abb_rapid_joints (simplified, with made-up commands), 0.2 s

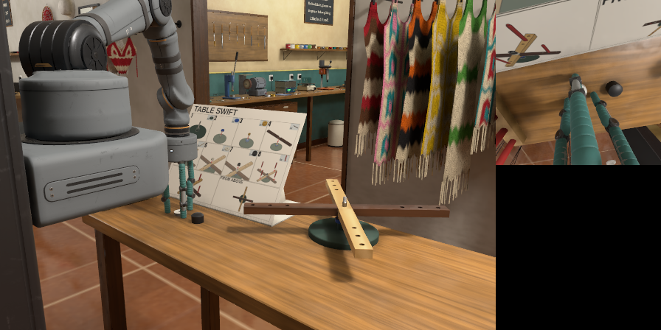R joints -70 43 61 97 -5 25 -15, 459 323 16, 0 1 -100, 58 -82 -1, 54. Torso joints 891. Base. Camera -197 -560 400, 70 67 -24, 69 -72 -1
MoveAbsJ [-69.6,42.7,61.3,97.2,-5.4,24.8,-15.4], v10, fine, tool0;
g_MoveTo 54.2;
Set_torso [891.0];
Set_base [0.0,0.0,0.0];

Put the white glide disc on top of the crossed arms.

MoveAbsJ [-69.5,42.7,61.3,97.2,-5.4,24.8,-15.4], v10, fine, tool0;
g_MoveTo 14.3;
